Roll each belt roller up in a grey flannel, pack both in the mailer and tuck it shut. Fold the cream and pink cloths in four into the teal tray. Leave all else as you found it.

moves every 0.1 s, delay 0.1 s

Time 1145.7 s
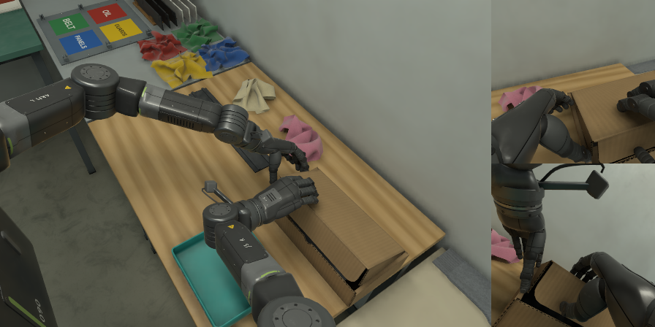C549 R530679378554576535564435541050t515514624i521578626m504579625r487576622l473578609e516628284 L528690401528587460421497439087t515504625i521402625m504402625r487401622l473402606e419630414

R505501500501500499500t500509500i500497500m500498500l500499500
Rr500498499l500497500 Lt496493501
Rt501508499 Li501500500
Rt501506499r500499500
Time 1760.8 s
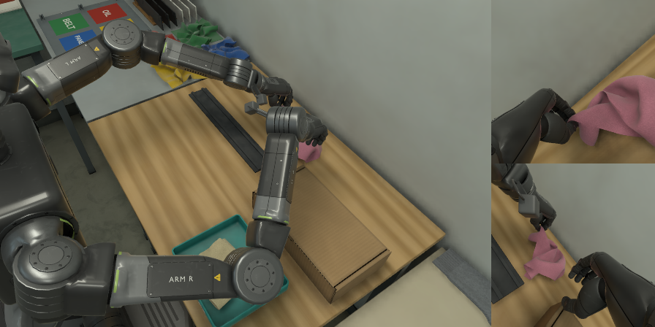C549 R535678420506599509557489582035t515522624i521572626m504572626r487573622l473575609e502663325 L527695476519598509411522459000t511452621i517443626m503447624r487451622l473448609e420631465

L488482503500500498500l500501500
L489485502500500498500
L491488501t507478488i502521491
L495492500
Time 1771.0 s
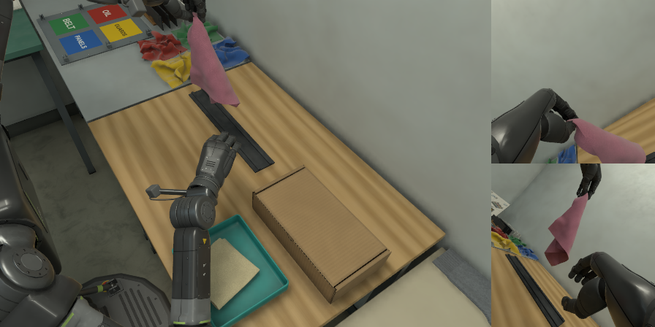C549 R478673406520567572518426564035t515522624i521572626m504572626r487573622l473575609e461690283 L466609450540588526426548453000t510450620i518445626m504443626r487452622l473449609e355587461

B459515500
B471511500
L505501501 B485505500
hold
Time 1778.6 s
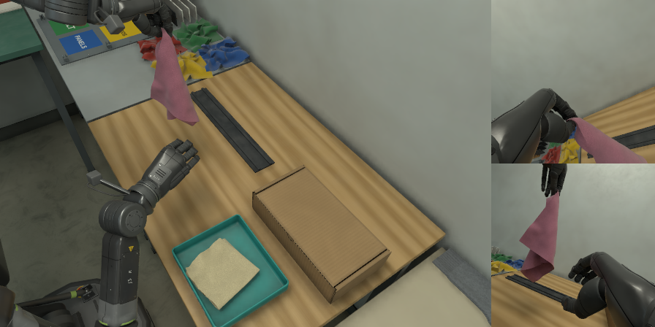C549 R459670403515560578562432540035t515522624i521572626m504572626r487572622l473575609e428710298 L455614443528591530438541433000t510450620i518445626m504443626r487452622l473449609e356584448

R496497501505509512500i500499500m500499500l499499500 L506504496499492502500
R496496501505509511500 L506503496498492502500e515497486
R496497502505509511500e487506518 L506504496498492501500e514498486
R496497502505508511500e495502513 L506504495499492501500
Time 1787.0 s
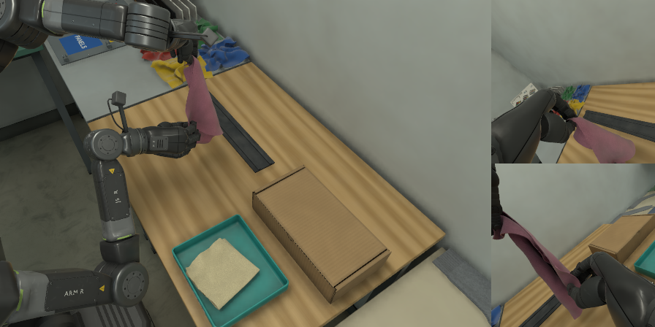C549 R464665424529544585595500468000t516546621i521557625m504556623r487554622l472556610e431700337 L469625435505597524482525405000t510450620i518445626m504443626r487452622l473449609e387594424

hold
Ri499488496
Rm500496499
Rr500499500
Rt501513494l500499500
Ri499488495m500496498
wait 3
R499498499499499499500e506497497 L497499501499502500500
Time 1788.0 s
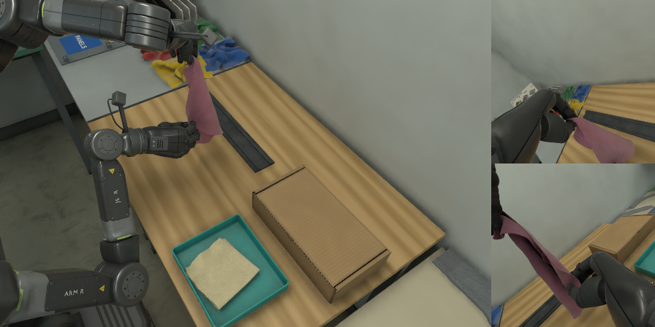C549 R464665424529544585595500468000t516546621i521557625m504555624r487552622l472554610e431700337 L469625435505597524482525405000t510450620i518445626m504443626r487452622l473449609e387594424

R500497497497497499500e513494494 L495499502498504500500e496502512
R501496495495495499500e517491491 L494499503498505500500
R501497494494494499500e517491490 L493501504498506500500
R502496492493493499500e516491489 L492500504497508500500
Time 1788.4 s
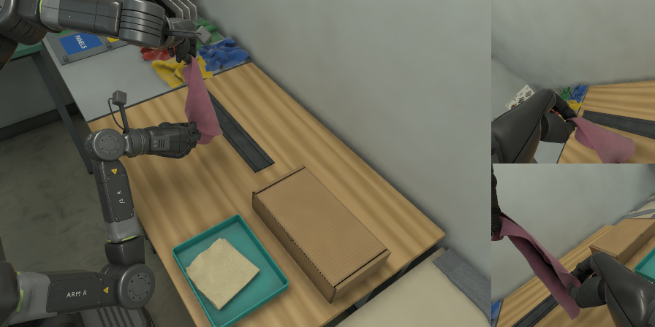C549 R464664423525549584596497474000t516546621i521557625m504555624r487552622l472554610e437697334 L468625436506597521475522406000t510450620i518445626m504443626r487452622l473449609e384593430

R501496492493492499500e519488488 L491500505497509500500
R502494492492492498500e524483485 L491499505497509500500
R502495492492492498500e525481484 L491500505496509500500
R502495492492492499500e519484487 L491501504496509500500
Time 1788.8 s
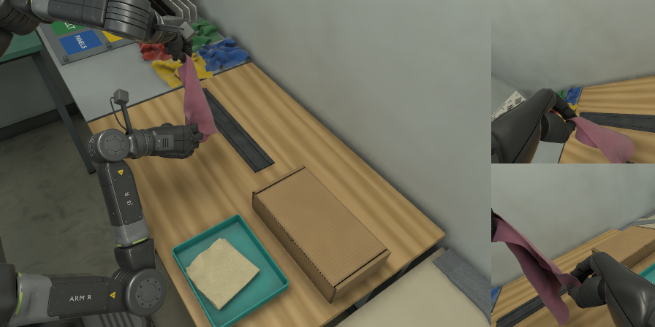C549 R465663419517557580599492485000t516546621i521557625m504555624r487552622l472554610e446691328 L465626438508598516463518409000t510450620i518445626m504442626r487452622l473449609e378593438

R501495492492492499500e514488490 L491501504497509500500
R501494493493493498500e512488491 L491501504497509500500
R501495493493493498500e513487490 L490501504497508500500
R500494493493493499500e511487492 L490502503497508500500
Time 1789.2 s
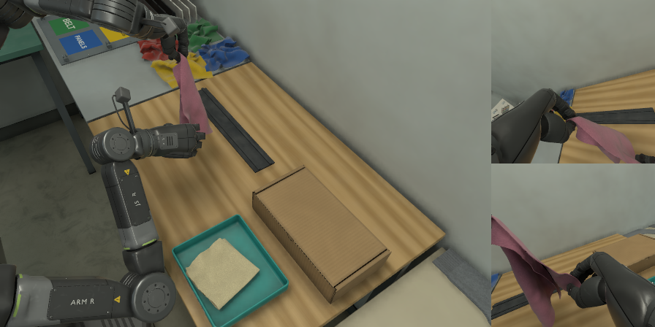C549 R466662416510565575599489497000t516546621i521557625m504555624r487552622l472554610e452685324 L461627439510599510451514414000t510450620i518445626m504443626r487452622l473449609e372593446

R500494493494494499500e509489494 L491502502497508500500e490509517
R499493493494494499500 L491502502497508500500e491510516
R499494493493493499500 L490502502498508500500
R499492493493493499500 L489502501498508500500
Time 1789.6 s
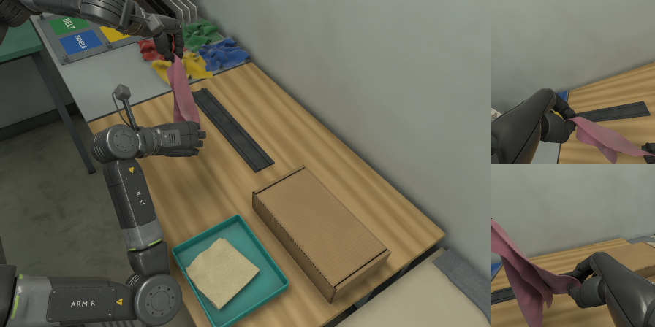C549 R466660413504572569599488507000t516546621i521557625m504555624r487552622l472554610e455681322 L458628440511599506442511420000t510450620i518446626m504443626r487452622l473449609e367596452

R498492493494493498500 L489502501497508500500
R498492493494493498500 L490503501497508501500
R499493493493493499500 L490503500497508501500
R499493494493494499500 L490503500497508500500
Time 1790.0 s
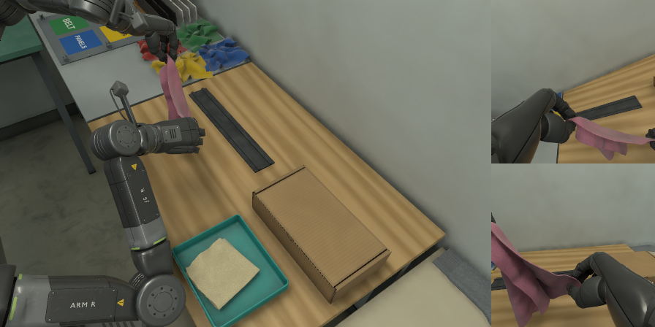C549 R465657410499578562597487518000t516546621i521557625m504555624r487552622l472554610e458677320 L454630441510599501433507426000t510450620i518446626m504443626r487452622l473449609e362599458

R498493494493494499500 L490503501497508500500
R497492494494493499500 L490503500497509500500
R498491493494493499500 L490504500497509500500
R498492494493493498500 L490504500497509500500
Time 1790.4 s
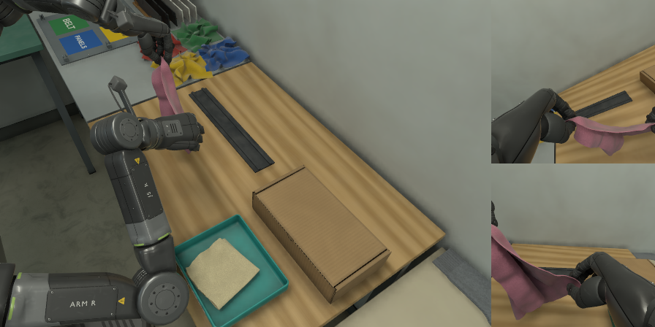C549 R464655408495584554595488529000t516546621i521557625m504555624r487552622l472554610e460673320 L450632441510599495424505435000t510450620i518446626m504443626r487452622l473449609e357602463

R498491494493493498500 L490504499497509500500
R497492494493493499500 L490504499497509500500
R496491494494494499500 L490505498497508500500
R496491495494494499500e505484499 L490504497498507500500
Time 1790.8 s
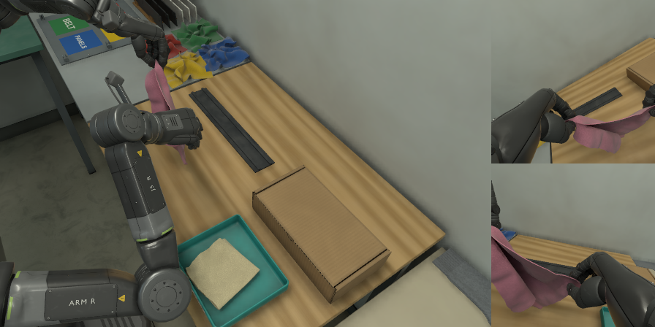C549 R463652405492589545592489539000t516546621i521557625m504555624r487552622l472554610e462668320 L446634440509599490417502445000t510450620i518446626m504443626r487452622l473449609e352606467

R496491495493493499500e507480496 L490504497498506500500
R496491495493493498500e508477494 L490505496498505501500
R496490495493493498500e508475493 L489506496499504501500
R495489495493492499500e507473494 L489505495499504500500
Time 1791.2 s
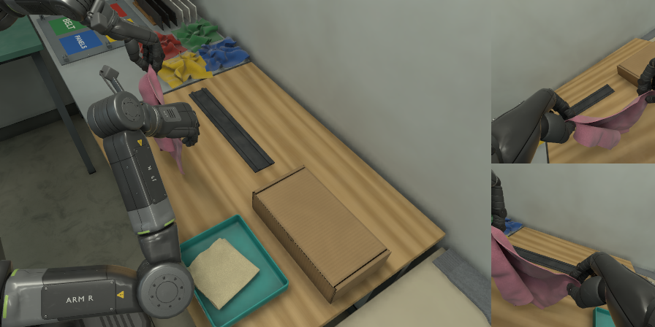C549 R462649403490593535587491549000t516547621i521557625m504555624r487552622l472554610e465658318 L442637439508599487413500451000t510450620i518446626m504443626r487452622l473449609e348609469

R494489495492492499500e506472495 L488505495499503500500
R494489495492492498500e505471495 L487506494499503500500
R494488495492492498500e504471495 L488506495499503500500
R494489495493493499500e502476498 L489506495499503500500
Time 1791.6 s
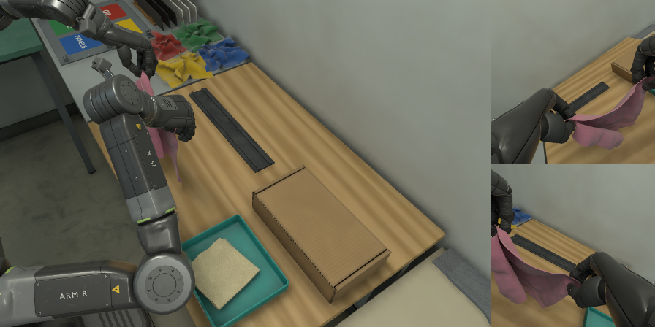C549 R460645401489597522581496559000t516547621i521557625m504555624r487552622l472554610e467646316 L437640437508599485411500455000t510450620i518446626m504443626r487452622l473449609e344611471

R494491496494493499500e501481499 L490505496499502500500
R496493497495495499500e501485499 L492504496499502500500
R497494497497496499500e500487499 L495502497
R498496498498498500500e500493499 L497500498
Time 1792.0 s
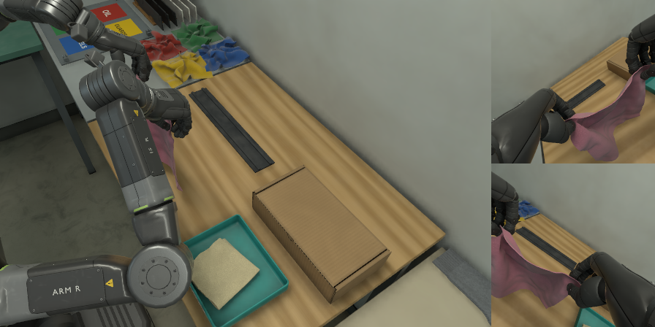C549 R458642400489598514576499565000t516547621i521557625m504555624r487552622l472554610e468640316 L434642436507598484410500457000t510450620i518446626m504443626r487452622l473449609e341612472

hold
L499500499
hold
hold
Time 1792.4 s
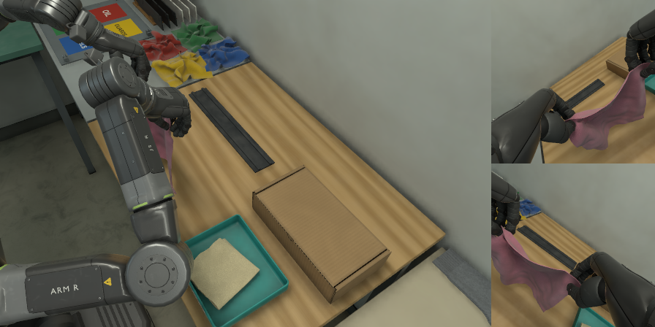C549 R458642399488598513575500566000t516547621i521557625m504555624r487552622l472554610e468639315 L434642436507598484410500457000t510450620i518446626m504443626r487452622l473449609e341612473

hold
hold
hold
hold
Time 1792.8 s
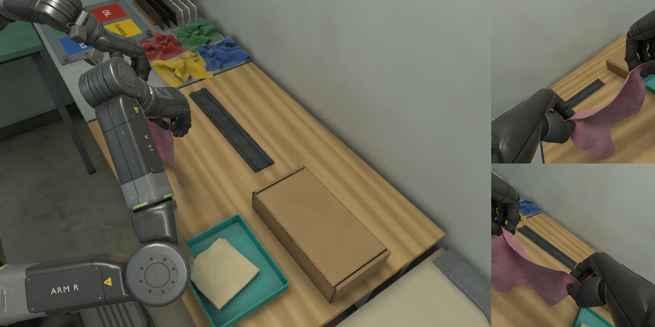C549 R458642399488598513575500566000t516547621i521557625m504555624r487552622l472554610e468639315 L434642436507598484410500457000t510450620i518446626m504443626r487452622l473449609e341612473

hold
hold
hold
hold
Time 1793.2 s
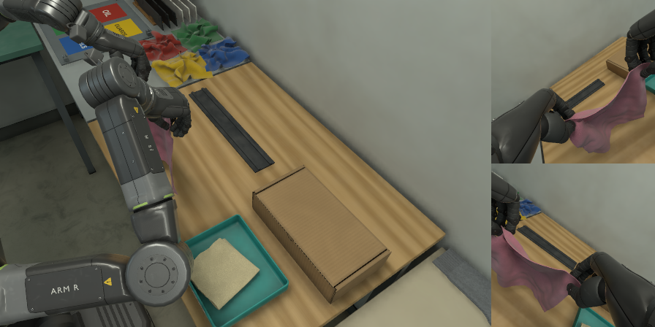C549 R458642399488598513575500566000t516547621i521557625m504555624r487552622l472554610e468639315 L434642436507598484410500457000t510450620i518446626m504443626r487452622l473449609e341612473

hold
hold
hold
hold
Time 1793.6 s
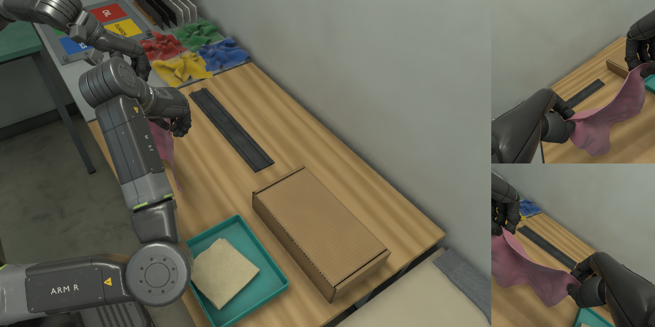C549 R458642399488598513575500566000t516547621i521557625m504555624r487552622l472554610e468639315 L434642436507598484410500457000t510450620i518446626m504443626r487452622l473449609e341612473

hold
hold
hold
hold
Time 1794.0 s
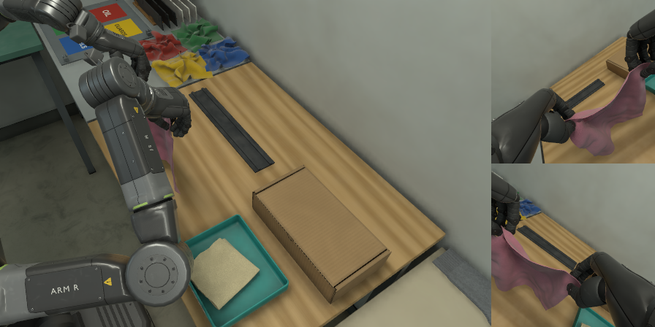C549 R458642399488598513575500566000t516547621i521557625m504555624r487552622l472554610e468639315 L434642436507598484410500457000t510450620i518446626m504443626r487452622l473449609e341612472

hold
hold
hold
hold
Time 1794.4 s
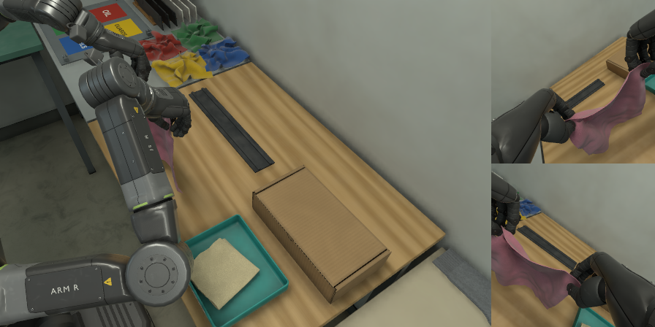C549 R458642399488598513575500566000t516547621i521557625m504555624r487552622l472554610e468639315 L434642436507598484410500457000t510450620i518446626m504443626r487452622l473449609e341612472

hold
hold
hold
hold
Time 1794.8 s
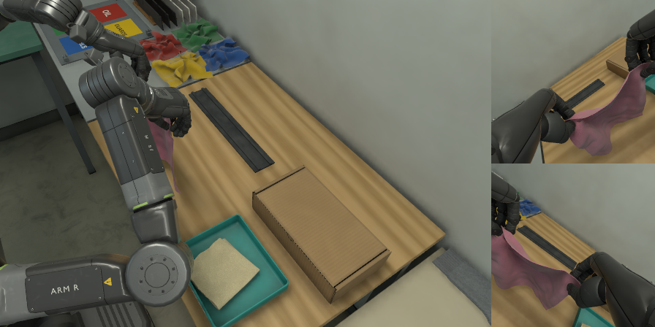C549 R458642399488598513575500566000t516547621i521557625m504555624r487552622l472554610e468639315 L434642436507598484410500457000t510450620i518446626m504443626r487452622l473449609e341612473

hold
hold
hold
hold
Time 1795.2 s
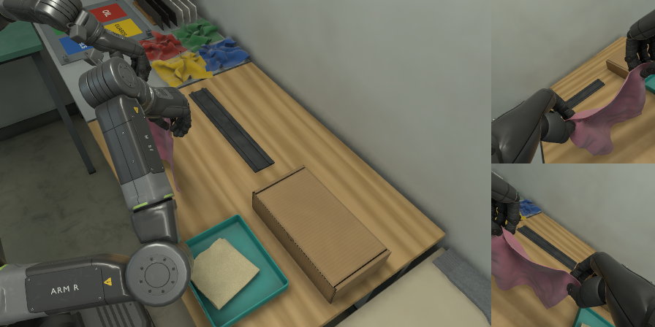C549 R458642399488598513575500566000t516547621i521557625m504555624r487552622l472554610e468639315 L434642436507598484410500457000t510450620i518446626m504443626r487452622l473449609e341612473

hold
hold
hold
hold
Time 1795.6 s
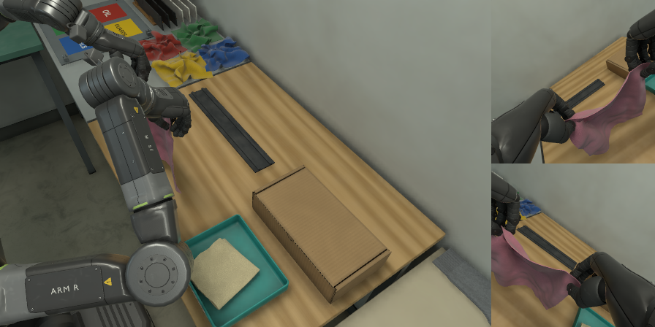C549 R458642399488598513575500566000t516547621i521557625m504555624r487552622l472554610e468639315 L434642436507598484410500457000t510450620i518446626m504443626r487452622l473449609e341612473

hold
hold
hold
hold
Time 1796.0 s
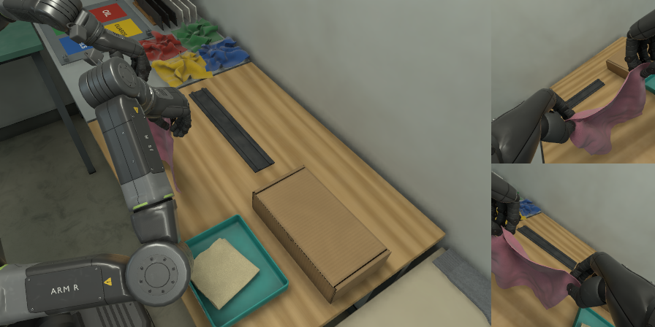C549 R458642399488598513575500566000t516547621i521557625m504555624r487552622l472554610e468639315 L434642436507598484410500457000t510450620i518446626m504443626r487452622l473449609e341612473

hold
hold
hold
hold
hold
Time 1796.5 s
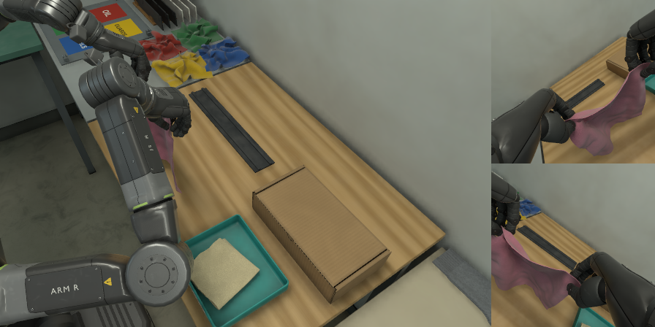C549 R458642399488598513575500566000t516547621i521557625m504555624r487552622l472554610e468639315 L434642436507598484410500457000t510450620i518446626m504443626r487452622l473449609e341612473

hold
hold
hold
hold
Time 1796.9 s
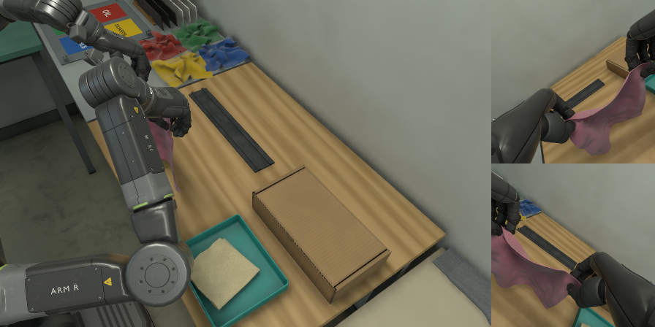C549 R458642399488598513575500566000t516547621i521557625m504555624r487552622l472554610e468639315 L434642436507598484410500457000t510450620i518446626m504443626r487452622l473449609e341612473

hold
hold
hold
hold
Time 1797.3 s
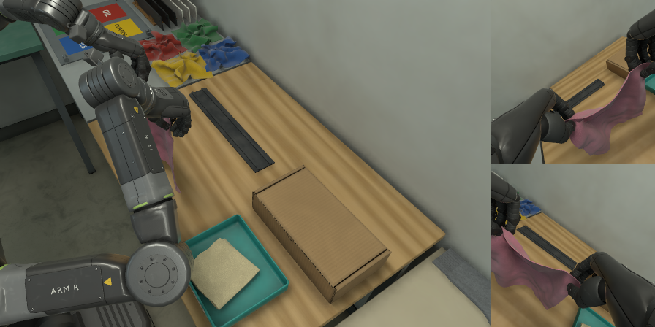C549 R458642399488598513575500566000t516547621i521557625m504555624r487552622l472554610e468639315 L434642436507598484410500457000t510450620i518446626m504443626r487452622l473449609e341612473

hold
hold
hold
hold
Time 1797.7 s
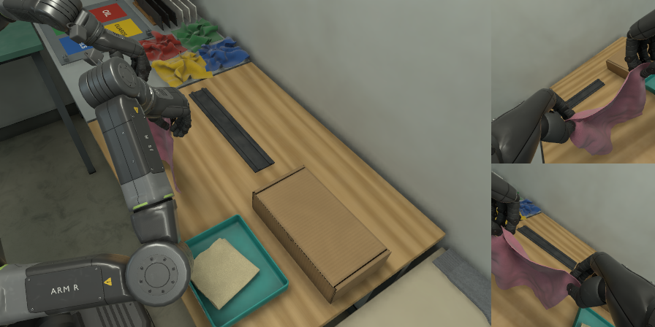C549 R458642399488598513575500566000t516547621i521557625m504555624r487552622l472554610e468639315 L434642436507598484410500457000t510450620i518446626m504443626r487452622l473449609e341612473

hold
hold
R494501496500500501500e501495494 L495500496501501502500
R489502492499499502500e501490490 L489502492502503503500
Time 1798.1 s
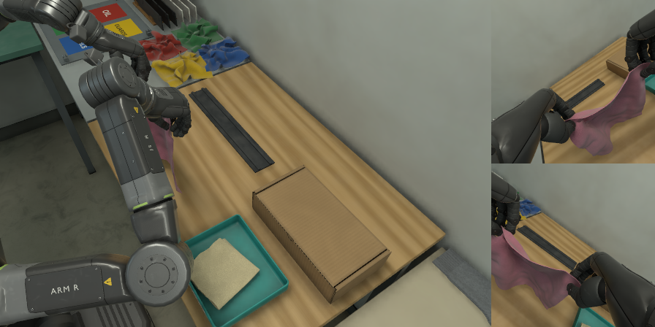C549 R457642399488598513575501566000t516547621i521557625m504555624r487552622l472554610e468638315 L433642436506599484410499457000t510450620i518446626m504443626r487452622l473449609e341612472

R485502488498499503500e501492490 L484503488503504505500
R481503486498498503500e501494489 L481503486504504506500
R479505484498498504500e501494486 L479504485504504507500
R478506484498498505500e501496487 L478505484504505507500
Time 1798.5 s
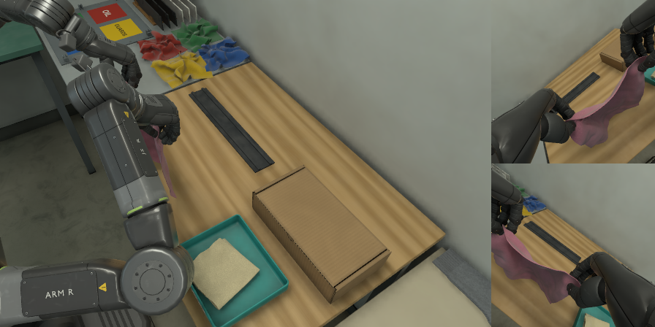C549 R449644394483598510573506568000t516547621i521557625m504555624r487552622l472554610e468635310 L426644431498599489408494462000t510450620i518446626m504443626r487452622l473449609e340610472

R478506483497498505500e500499493 L477506483503505507500
R478506483497497505500e500497491 L477507483503504508500
R479506485497497505500e500494489 L478506485502503507500
R480507486497498505500e500495490 L480507486501502507500
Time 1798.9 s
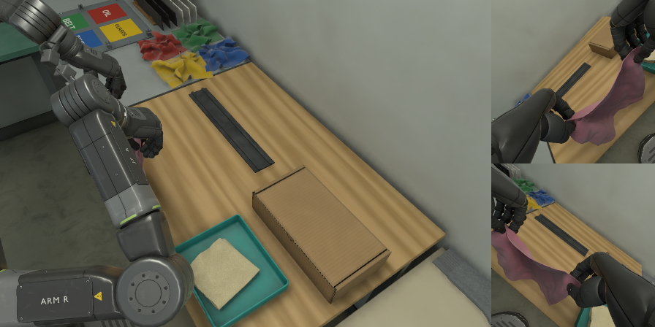C549 R440647387476597506571513570000t516547621i521557625m504555624r487552622l472554610e468633305 L416647424487599494407486467000t510450620i518446626m504443626r487452622l473449609e340609471

R481507487496498505500 L481506488500501506500
R482507488496499505500 L482507489499501506500
R483507488496499505500 L482507489498500506500
R483507488496498505500 L482507489498500507500e499497499
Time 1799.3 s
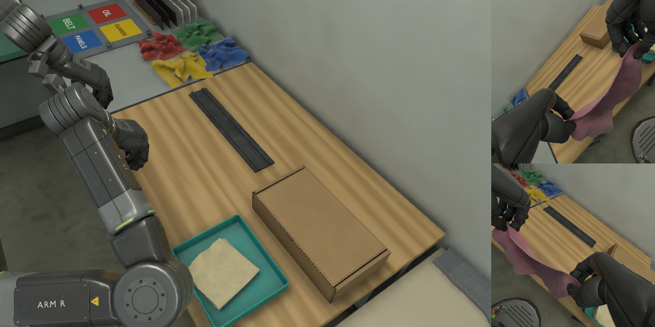C549 R433650382469595500568522570000t516547621i521557625m504555624r487552622l472554610e468633304 L408650420479597493408478468000t510450620i518446626m504443626r487452622l473449609e340608471

R484507489496498504500 L483507489498500507500e498497500
R484508489495499504500 L484508489498500506500
R486508490495499504500 L486508491498500506500
R488509492496499504500 L488509492498500506500
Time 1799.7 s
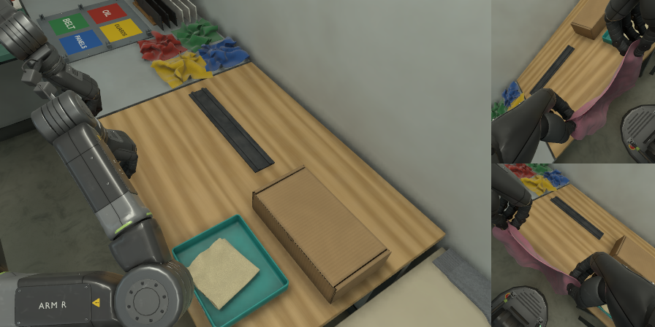C549 R426654377464593493565530570000t516547621i521557625m504555624r487552622l472554610e468635304 L401654416470595490410468469000t510450620i518446626m504443626r487452622l473449609e340608471

R491510494497499504500 L492510494498500505500
R495510496497499504500 L495511496498500504500
R497512498497499503500 L497512498498500504500
R499514500497499502500 L499514499499500504500
